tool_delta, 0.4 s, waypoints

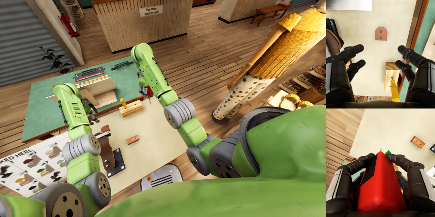R -92 526 462, 0 100 0, -50 0 -86, 20, tips 20 -18 146, 18 18 145, -18 17 145, -18 -18 145. L -470 657 354, 1 100 -1, -47 1 88, 68, tips 19 42 146, 18 -42 147, -18 -42 146, -18 42 147. Base. Camera 857, 0 84 54, 100 0 0

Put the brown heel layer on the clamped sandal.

R500500499500500500485t499522490i500467483m500468483r500532484 L500501665499500501500t500500500i500501500m500500500r500500499 B500500500
